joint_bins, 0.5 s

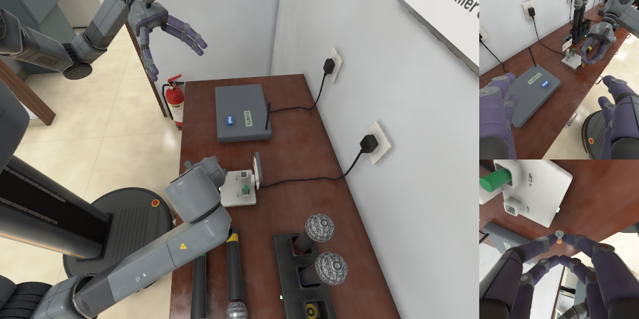R joints 24 25 -17 95 -113 96 -2, 585 -48 941, -1 60 -80, -87 -39 -29, 7, tips 22 -12 177, 22 14 177, -22 7 175, -22 -7 175. L joints -5 38 28 125 -97 87 -126, 527 249 1125, 51 -61 -61, -77 -63 -2, 151, tips 22 88 176, 22 -88 176, -22 -88 176, -22 88 176. Torso joints 667. Camera 661 -380 1517, 4 54 -84, 100 -9 -1

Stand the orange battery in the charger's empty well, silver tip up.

146 137 106 139 108 128 90 0 128 128 128 128 128 128 128 128 128 128 128 128 128 128 128 128 128 128 128 255 128 128 128 128 128 128 128 128 128 128 128 128 128
